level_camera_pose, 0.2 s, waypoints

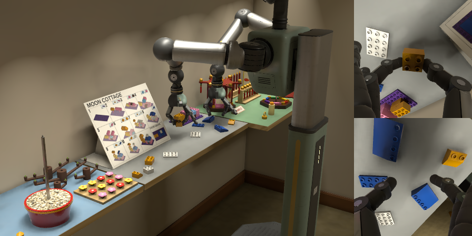R 211 759 2337, 1 100 0, 100 -1 -7, 53, tips 0 -36 145, 23 99 132, 0 35 146, -23 101 131. L 10 748 2165, 6 100 -1, -99 6 -11, 24, tips 0 22 144, 23 -83 143, 0 -20 146, -23 -80 144. Base. Camera 1603, 0 32 95, 100 0 0
R553690834501600500600499493053t500500500i500500500m500500500r500500500 L503687791506600499401506489024t500500500i500500500m500500500r500500500 B500500500

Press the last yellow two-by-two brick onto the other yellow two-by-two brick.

Rt500499500i500504496r500503498 L504686806506600499400506507010t500469484i500502501m500546471r500502501
